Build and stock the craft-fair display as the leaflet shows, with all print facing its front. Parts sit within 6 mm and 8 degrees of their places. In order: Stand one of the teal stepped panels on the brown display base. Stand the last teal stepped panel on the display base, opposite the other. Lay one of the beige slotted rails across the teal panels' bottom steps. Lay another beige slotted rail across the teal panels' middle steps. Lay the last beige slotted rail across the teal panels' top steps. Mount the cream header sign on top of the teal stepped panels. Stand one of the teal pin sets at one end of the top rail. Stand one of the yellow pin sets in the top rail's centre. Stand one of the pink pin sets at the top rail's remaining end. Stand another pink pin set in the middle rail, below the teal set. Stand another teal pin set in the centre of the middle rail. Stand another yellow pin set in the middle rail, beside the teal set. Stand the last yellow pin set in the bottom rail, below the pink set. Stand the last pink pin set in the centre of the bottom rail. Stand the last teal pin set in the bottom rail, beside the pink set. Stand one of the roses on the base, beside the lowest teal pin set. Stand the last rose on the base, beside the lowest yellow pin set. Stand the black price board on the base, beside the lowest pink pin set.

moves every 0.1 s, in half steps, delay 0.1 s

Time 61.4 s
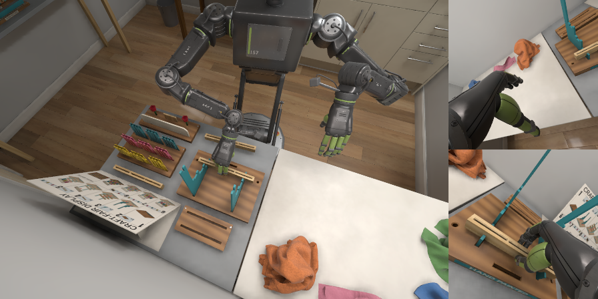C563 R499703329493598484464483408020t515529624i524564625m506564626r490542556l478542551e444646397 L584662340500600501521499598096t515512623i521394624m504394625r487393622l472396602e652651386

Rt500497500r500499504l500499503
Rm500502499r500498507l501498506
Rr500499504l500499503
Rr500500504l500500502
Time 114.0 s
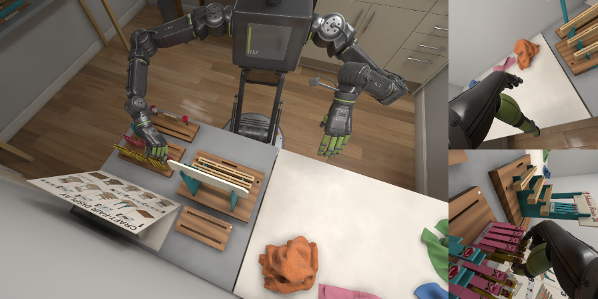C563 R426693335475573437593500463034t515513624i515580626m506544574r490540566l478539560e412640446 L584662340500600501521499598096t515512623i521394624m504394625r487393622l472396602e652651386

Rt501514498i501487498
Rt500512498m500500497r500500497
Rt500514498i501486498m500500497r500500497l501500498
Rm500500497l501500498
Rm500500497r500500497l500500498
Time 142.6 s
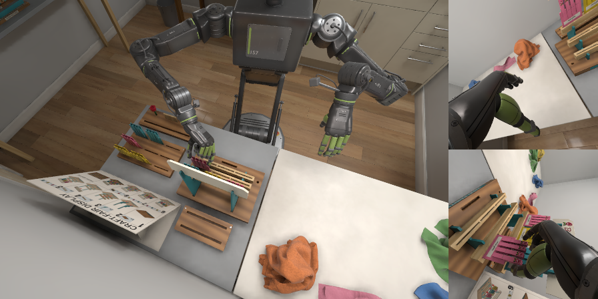C563 R476671325476577441593501463041t515509624i515585625m506544574r490540563l479539557e420634421 L584662340500600501521499598096t515512623i521394624m504394625r487393622l472396602e652652386

R501486502r500500502
R501462502r500500502l500500502
R498442504
R491436508498498501500
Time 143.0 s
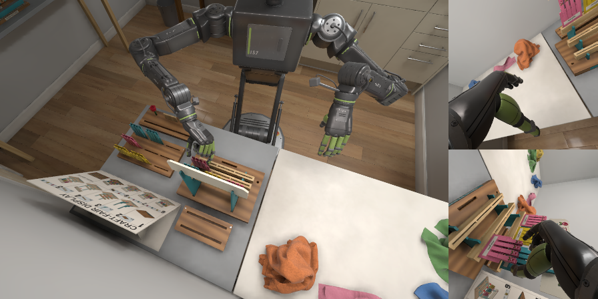C563 R476666325476577441593501463041t515509624i515585625m506544574r490540565l479539559e420632421 L584662340500600501521499598096t515512623i521394624m504394625r487393622l472396602e652652386

R467456523497498502500t500497500i500503500
R436488545496500500500
R416514559496500500500i500502500
R413528561496500500500
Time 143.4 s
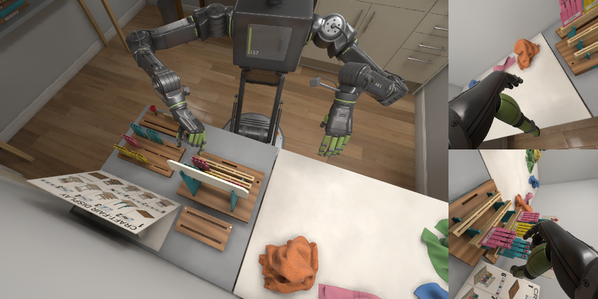C563 R466659331476576439593501463044t515506624i515588625m506544574r490540566l479539559e417630428 L584662340500600501521499598096t515512623i521394624m504394625r487393622l472396602e652652386

R414534563
R419538562498500501500
R420540561
R421540563498500501500
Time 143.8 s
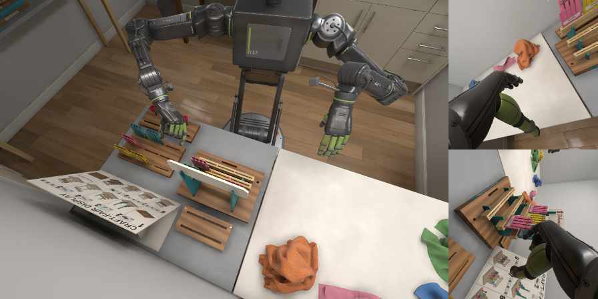C563 R447667345476574438593500464045t515506624i515588625m506544574r490540566l479539559e411631449 L584661340500600501521499598096t515512623i521394624m504394625r487393622l472396602e652652386

R421542563
R423544562498500501500
R425546561
R426548562498498501500
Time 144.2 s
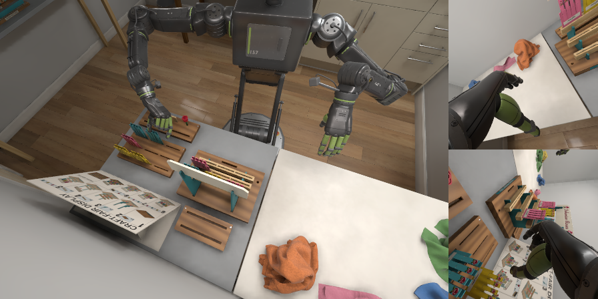C563 R430677358475573437593499463045t515506624i515588625m506544574r490540566l479539559e410628467 L584661340500600501521499598096t515512623i521394624m504394625r487393622l472396602e652652386

R436544556
R454532543499500503500
R475520527
R491508512
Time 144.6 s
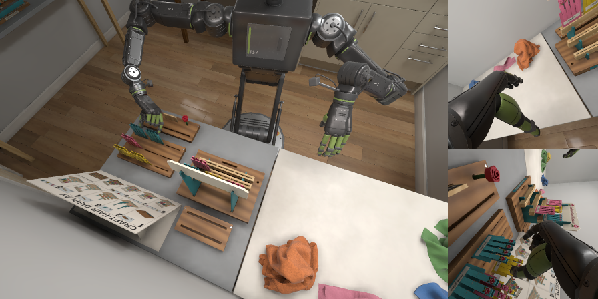C563 R417686369475573436593500464045t515506624i515588625m506544574r490540566l479539559e412625476 L584661340500600501521499598096t515512623i521394624m504394625r487393622l472396602e651652386

hold
hold
R503496501
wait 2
R504496500
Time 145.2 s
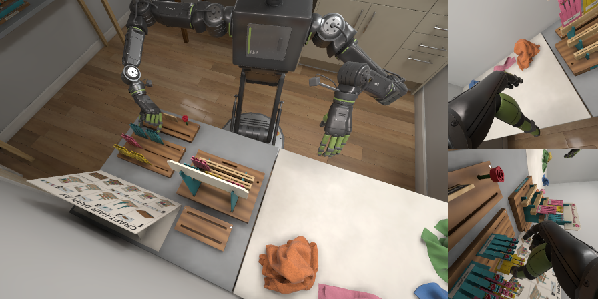C563 R416687370475573436593500464045t515506624i515588625m506544574r490540566l479539559e412625477 L584661340500600501521499598096t515512623i521394624m504394625r487393622l472396602e651652386

hold
hold
hold
R501512502
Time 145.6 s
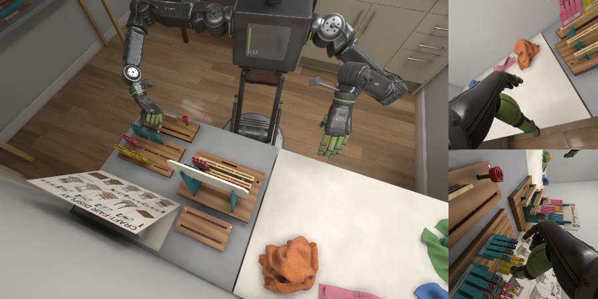C563 R417687369475573436593500464045t515506624i515588625m506544574r490540566l479539559e412625477 L584661340500600501521499598096t515512623i521394624m504394625r487393622l472396602e651652386

R501524502499500498500
R501528502
R501524502
R501514502
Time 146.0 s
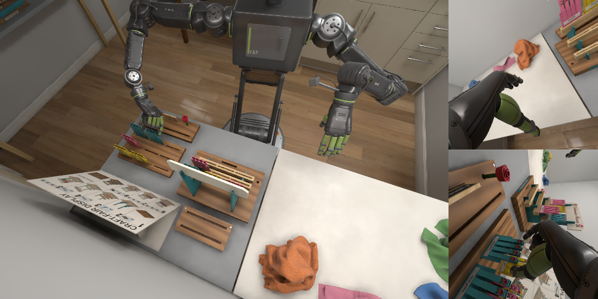C563 R417692369476573436593499464045t515506624i515588625m506544574r490540566l479539559e412626475 L584661340500600501521499598096t515512623i521394624m504394625r487393622l472396602e651652386

hold
hold
Rt500505500i500495500
hold
Rt500505500
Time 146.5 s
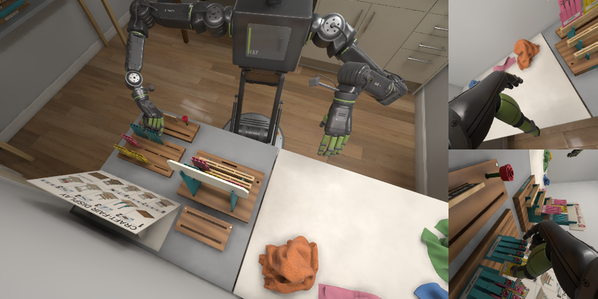C563 R417693369476573436593499464042t515508624i515585625m506544574r490540566l479539559e412626475 L584661340500600501521499598096t515512623i521394624m504394625r487393622l472396602e651652386

Rt500504500i500495500
Rt500504500i500495500
Ri500495500
Rt500499500i501500500
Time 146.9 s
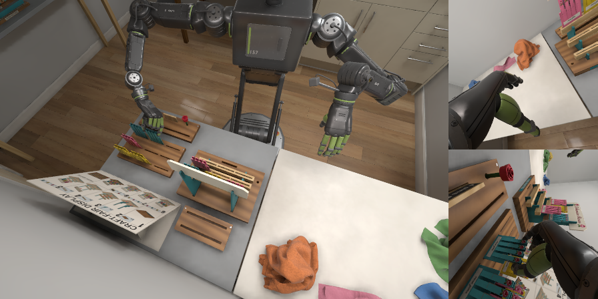C563 R417693369476573436593499464034t515512624i515580626m506544574r490540566l479539559e412626475 L584661340500600501521499598096t515512623i521394624m504394625r487393622l472396602e651652386

Rt500504500i500495500
Rt501509499i501491499m500500497r500500498l500501498
Rt501514499i501487498r500500497l501500497
Rm500500497l501501497
Rt501515498i501486498m500500497r500500497l501501497
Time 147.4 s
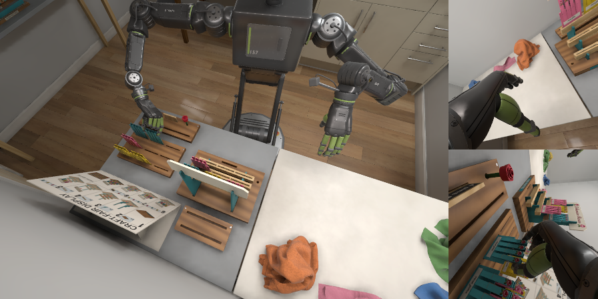C563 R417693369476573436593499464033t515513624i515578625m506544572r490540564l479539558e412626475 L584661340500600501521499598096t515512623i521394624m504394625r487393622l472396602e651652386

Rm500500497r500500497
Rm500500497l500500498
Rt500514498m500500497r500500497l500500498
R503496501
R504480502m500500497r500501497l500501498
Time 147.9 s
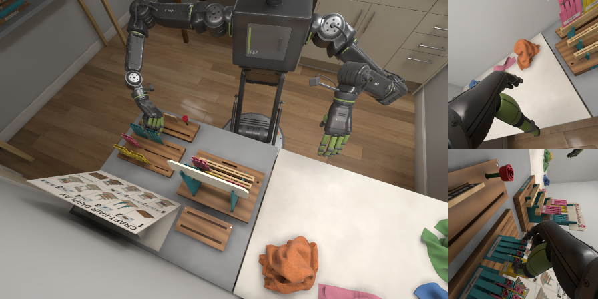C563 R417693369476573436593499464032t515514624i515578625m506544568r490540561l479540555e412626475 L584661340500600501521499598096t515512623i521394624m504394625r487393622l472396602e651652386

R504464502
R510456496m500500497l500501498
R520452490m500501498r499501499
R540444477502500499500
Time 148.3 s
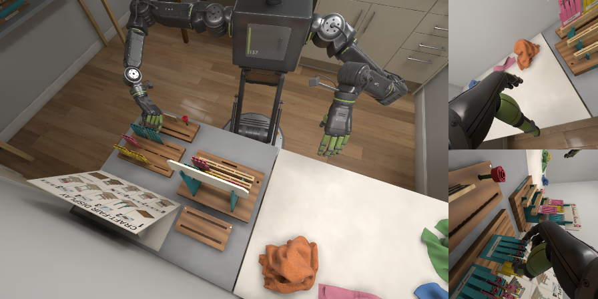C563 R417687369476573436593499464032t515514624i515578625m506544565r490541557l479541552e412625476 L584661340500600501521499598096t515512623i521394624m504394625r487393622l472396602e651652386

R557436467
R568434462m500500499r500501499
R575436461
R576440460502502499500
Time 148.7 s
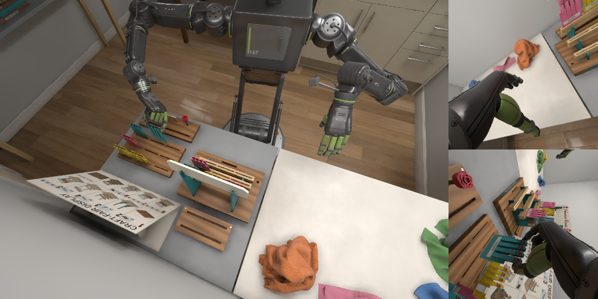C563 R429675362476573436593500464033t515514624i515578625m506545563r490542557l478542551e411626473 L584661340500600501521499598096t515512623i521394624m504394625r487393622l472396602e651652386

R579446460e493512443
R583452460e494508433
R585456459e500506425
R587462458502500499500e503506418
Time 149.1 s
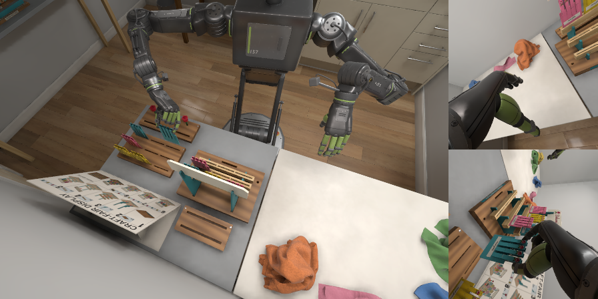C563 R446663353475574437593500463032t515514624i515578625m507545562r490542556l478542551e410629461 L584661340500600500521500598096t515512623i521394624m504394625r487393622l472396602e652651386

R590468459
R590476456502500499500
R589480454
R587488451501500497500
